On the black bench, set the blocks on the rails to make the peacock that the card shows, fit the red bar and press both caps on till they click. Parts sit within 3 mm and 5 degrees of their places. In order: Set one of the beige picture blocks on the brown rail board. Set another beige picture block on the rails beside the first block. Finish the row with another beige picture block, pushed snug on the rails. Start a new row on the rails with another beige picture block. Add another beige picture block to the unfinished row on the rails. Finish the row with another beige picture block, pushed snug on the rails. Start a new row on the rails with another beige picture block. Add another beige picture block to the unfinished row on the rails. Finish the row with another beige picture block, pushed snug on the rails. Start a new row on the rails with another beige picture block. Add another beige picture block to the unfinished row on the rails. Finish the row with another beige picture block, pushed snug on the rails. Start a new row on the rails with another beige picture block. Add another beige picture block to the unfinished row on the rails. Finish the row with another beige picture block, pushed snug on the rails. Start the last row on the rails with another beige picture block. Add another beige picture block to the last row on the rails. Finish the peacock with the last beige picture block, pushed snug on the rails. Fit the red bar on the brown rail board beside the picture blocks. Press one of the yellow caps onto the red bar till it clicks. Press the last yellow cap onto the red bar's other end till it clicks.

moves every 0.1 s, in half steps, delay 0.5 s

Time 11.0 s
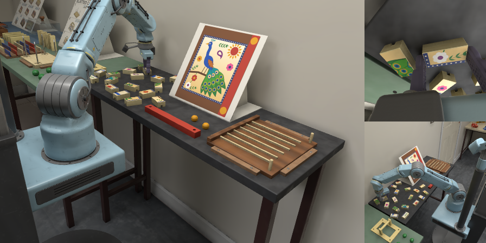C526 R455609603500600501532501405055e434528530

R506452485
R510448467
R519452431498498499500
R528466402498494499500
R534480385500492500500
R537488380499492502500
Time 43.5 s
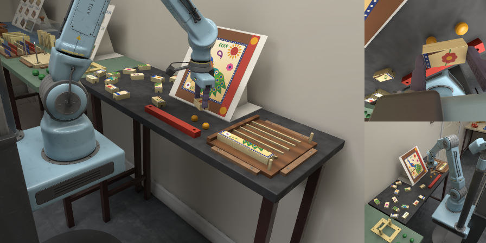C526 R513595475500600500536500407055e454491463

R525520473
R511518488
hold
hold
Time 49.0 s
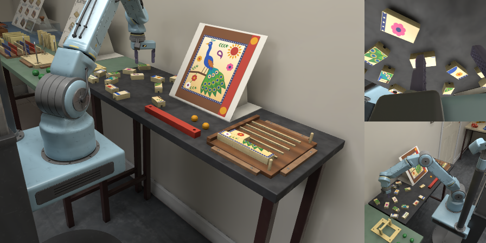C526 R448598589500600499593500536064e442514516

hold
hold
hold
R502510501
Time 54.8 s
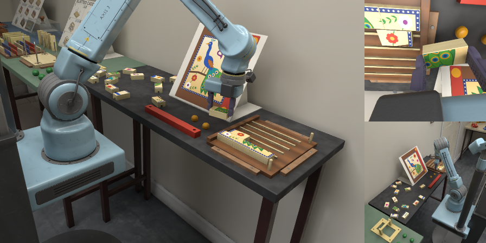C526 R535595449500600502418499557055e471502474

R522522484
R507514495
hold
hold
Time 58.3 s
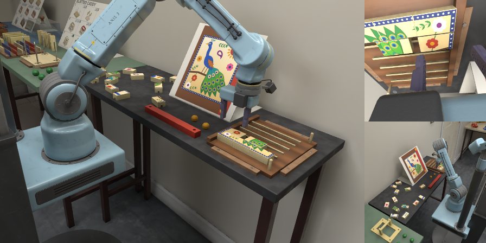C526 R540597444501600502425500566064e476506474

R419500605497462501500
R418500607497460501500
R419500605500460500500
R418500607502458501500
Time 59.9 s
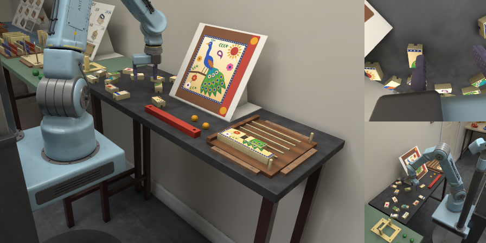C526 R468597534500600500408500462064e424493492

R418510595500488500500
R431514577
R446518562502498501500
R467522537
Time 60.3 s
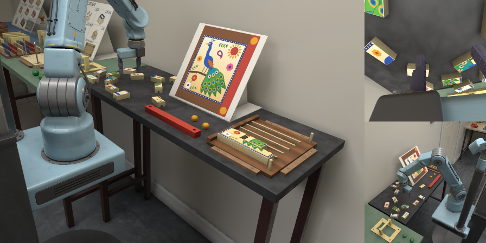C526 R450597555500600500418500442064e417497500

R485524517
R495516504
hold
hold
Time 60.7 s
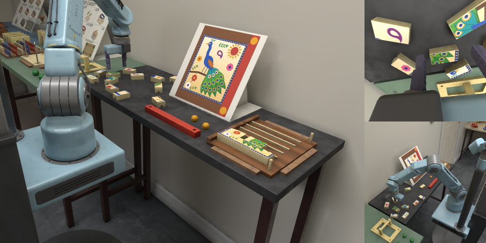C526 R433599575500600499424500435064e409505511

hold
R502512501
R502522501
R500528500
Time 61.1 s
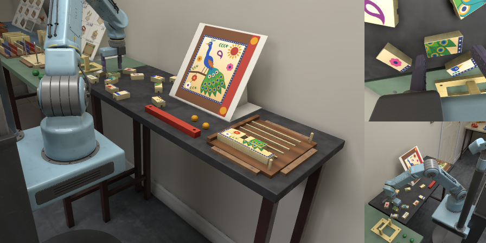C526 R428603580500600500424500435064e407509515

R498526499
R500516500
hold
hold
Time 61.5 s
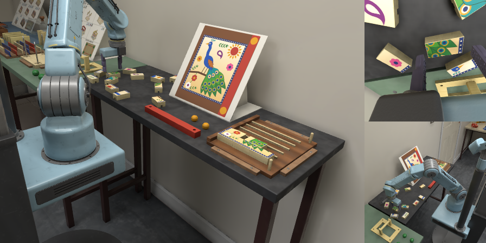C526 R428604580500600500424500435064e407510516

R500500500500500500460
R500500500500500500460
R500500500500500500460
R500500500500500500490
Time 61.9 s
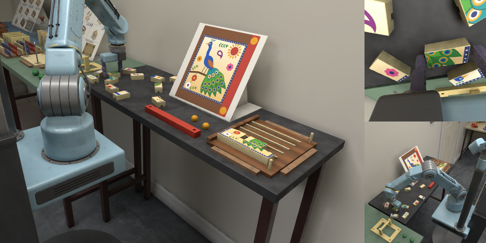C526 R428609580500600500424500435064e407512518

R500500500500500500490
R500500500500500500490
hold
hold
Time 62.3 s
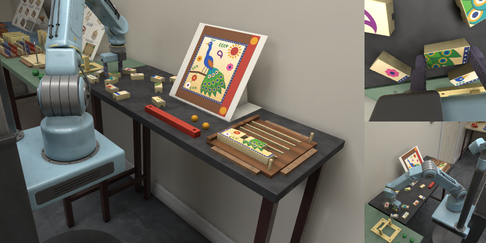C526 R428609580500600500424500435056e407512518

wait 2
R500482500
R501464498
R510450489
R524448474500498500500
R548452446500492500500
R568464425499486502500
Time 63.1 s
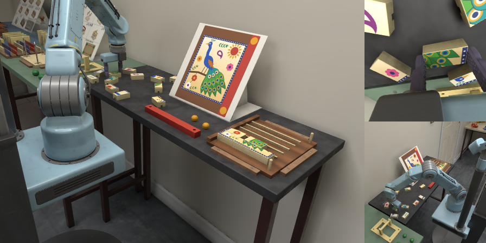C526 R428609580500600500424500435055e407512518

R579480412499482502500
R581490407498478499500
R580496406498474499500
R581498407498472499500
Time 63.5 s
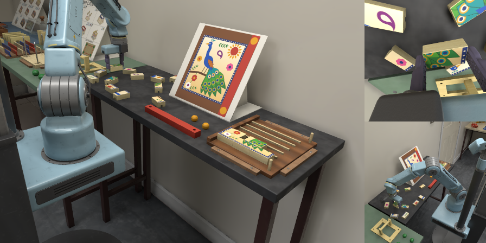C526 R432598576500600500425500434055e408507512

R580500409500468500500
R579500408499466502500
R580500406497466501500
R577500407498464499500
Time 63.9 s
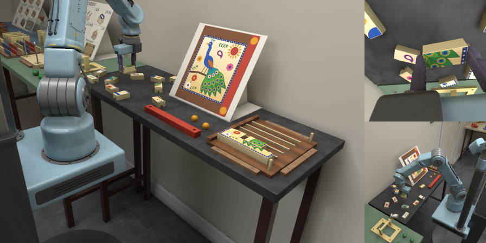C526 R449595557500600500436500423055e417497500

R579500403498460499500
R579500403500460500500
R578500405500460500500
R576500404498460499500
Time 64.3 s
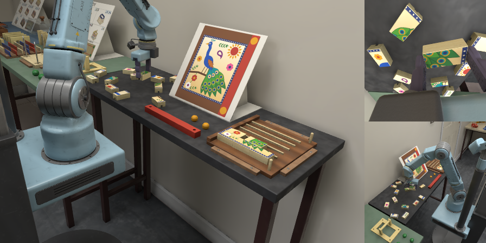C526 R466595537499600500456500410055e427492489

R576500404498460499500
R576500400499460502500
R575500401500460500500
R578500401500460500500
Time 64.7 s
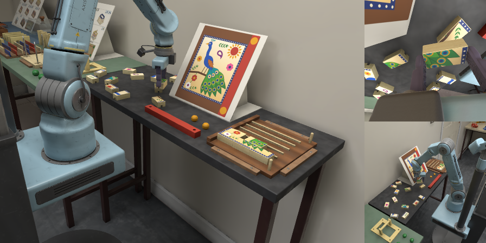C526 R483595516500600500484500401055e435490480

R578500401500462500500
R580500397500464500500
R579500399499466497500
R581500398499466497500
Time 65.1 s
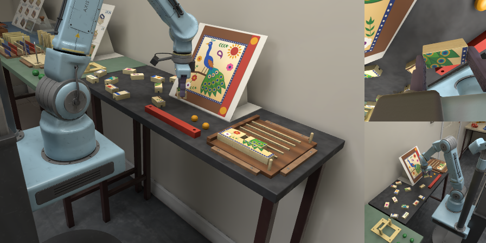C526 R499595495499600500514500401055e443489473

R580500401500470500500
R578500401500474500500e559526467
R580502401501476498500e561530464
R583502399501478498500e565536457
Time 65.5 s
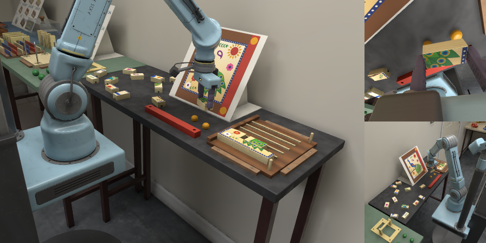C526 R516595473500600501541501409055e454491466

R583504399500484500500
R577506407500490500500
R568512420
R556516434
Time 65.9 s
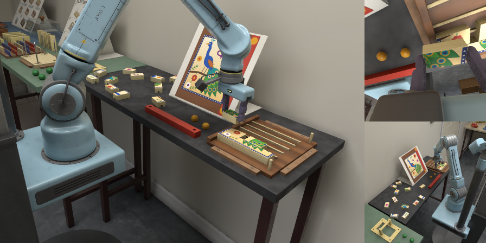C526 R533595452500600501560500420055e466496458

R535518462
R519520480
R507514495
hold
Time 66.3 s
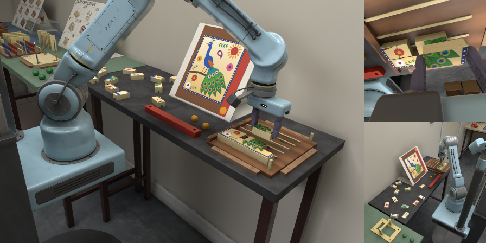C526 R551595431500600501568501427055e480505449

hold
hold
R498510499
R497518496
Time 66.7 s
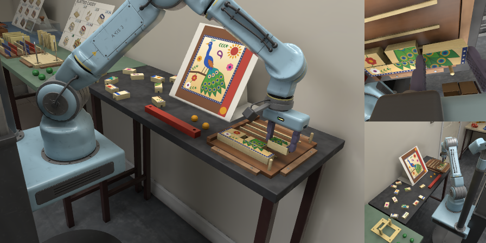C526 R558599423500600501568501427055e488512443

R497522496
R496518498
R498516499
R499514502
R495510506
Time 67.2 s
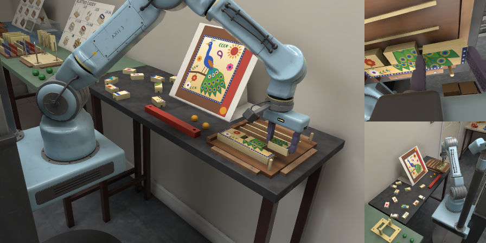C526 R558600423501600501568500427055e489512443

R489504512
R486502513
R488502514500500500510
R494502508500500500509
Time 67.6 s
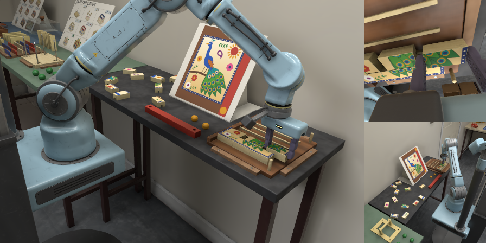C526 R557604422500600501568500427055e490513443

hold
R500500500
hold
hold
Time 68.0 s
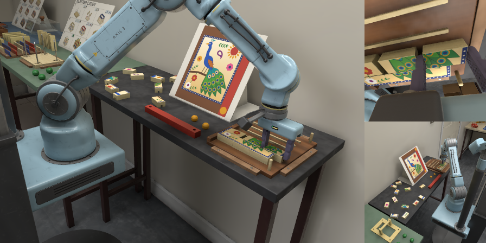C526 R555606425501600501568500427055e489513444

R500494500506500505500
R500488500512500511500
R499486497517500515500
R500488500519500516500
R495492504514500512500
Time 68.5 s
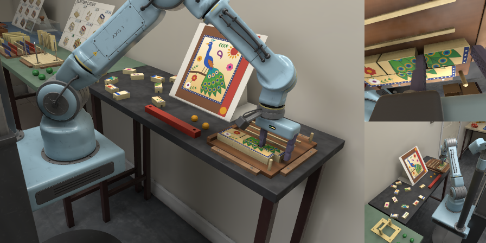C526 R554606426501600501568500427064e489512444

R490496511505500507500
R485498517501500503500
R485500517
R487500512
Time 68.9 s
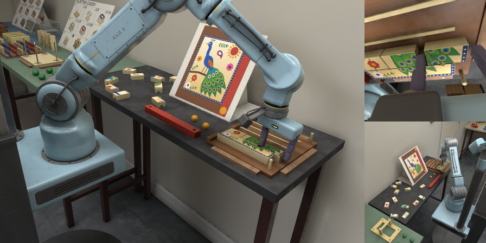C526 R554604426494599509568511427064e490514441

R494500508
R497500505
hold
hold
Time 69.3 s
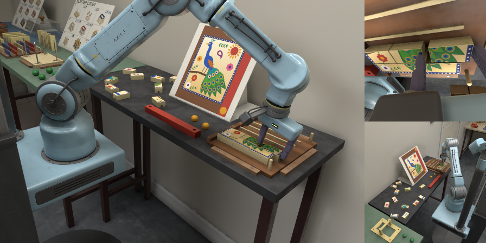C526 R552603428488598514567519428064e491514440

R501500498
R505498496
R505486496
R499476502
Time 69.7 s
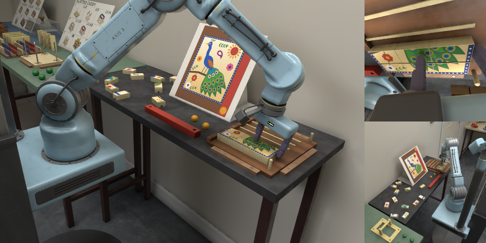C526 R551603429488598514567519428065e489513441

R482474518
R465480538
R443488563500504500500
R427492582496506498500
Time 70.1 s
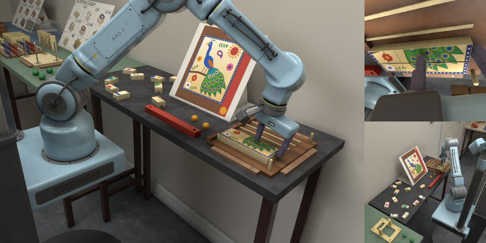C526 R551602429488598515567519428064e490513440

R417494592490508493500
R414496593484508487500
R413498595482510486500
R416498594481510488500
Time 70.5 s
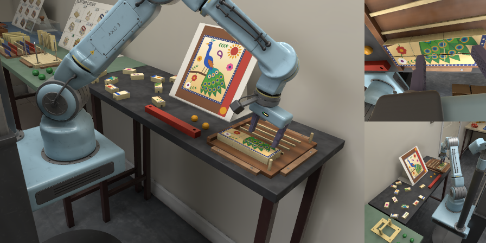C526 R546598434488598515567519428064e485509442

R412500597488510492500
R411500598496512495500
R413500595498512499500
R415500596499512502500
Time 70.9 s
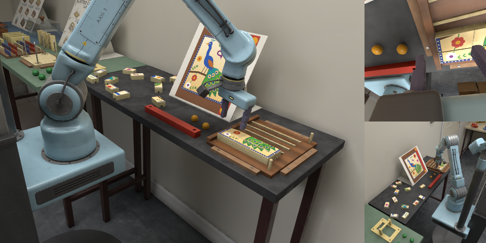C526 R528597454495600507563509423064e470497453

R412500597501510503500
R412500597502510501500
R412504597500508500500
R415508591500506500500
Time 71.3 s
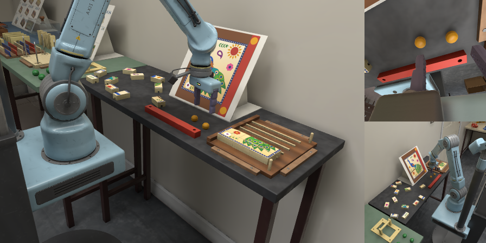C526 R509597475501600500556500417064e453490463

R425516581
R440520564502502501500
R461526541
R481526520
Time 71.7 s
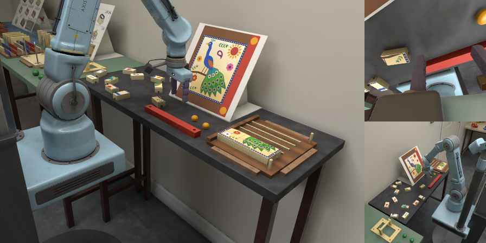C526 R490597496500600500549500413064e443488468

R495518504
hold
hold
hold
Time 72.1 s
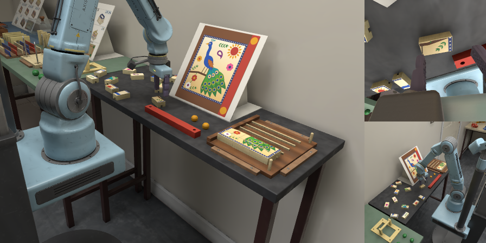C526 R475601511500600500547500412064e437488474

R500510500
R499522497
R499528497
R501524498
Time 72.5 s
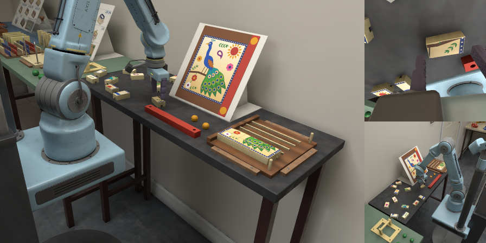C526 R474604512500600500547500412064e438489478

R500514500
hold
hold
R500500500500500500460
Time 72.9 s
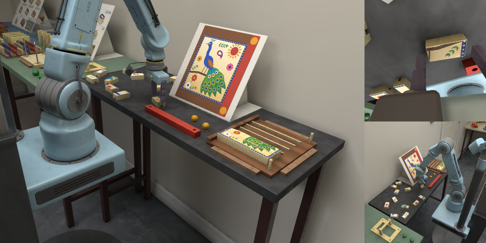C526 R474607512500600500547500412064e440490479

R500500500500500500460
R500500500500500500460
R500500500500500500490
R500500500500500500490
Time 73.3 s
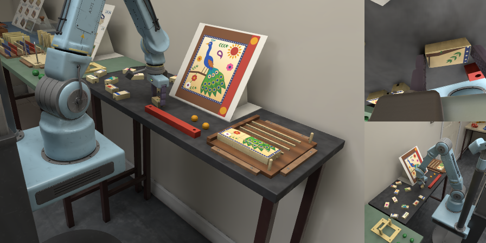C526 R474610512500600500547500412064e442491481

R500500500500500500490
hold
hold
hold
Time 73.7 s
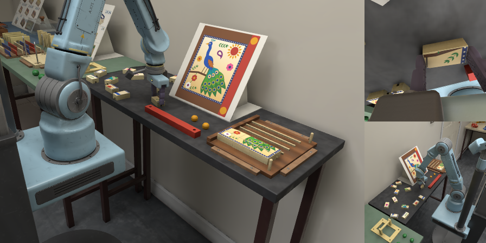C526 R474610512500600500547500412055e441491481

hold
R500482500
R503464499500502500500
R514450489500510500500
R534446477500524500500
R566452459500550500500
R587466444500574500500
R598480436500588500500
R591492436498590499500
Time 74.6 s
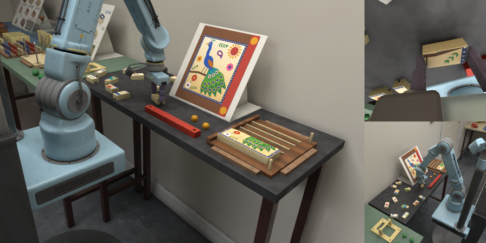C526 R474606512500600500547500412055e439490479

R586498441498590499500
R584500437498594499500
R576500435501592498500
R573500436501590498500
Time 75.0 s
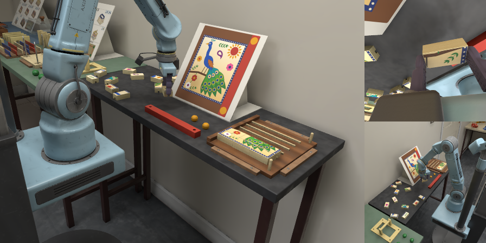C526 R487596504500600500513500401055e439488472

R570500433498592499500
R566500433498590499500e542526524
R563500429501590498500
R562500426501592498500
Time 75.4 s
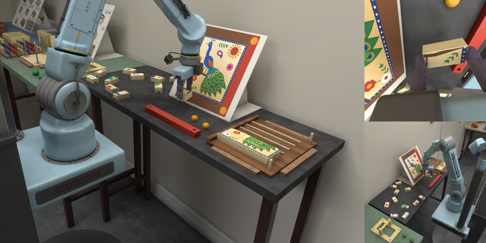C526 R506595490500600500447500415055e447491474

R562502422500592500500
R561502421503590499500
R570504412503590499500
R571506413501580498500
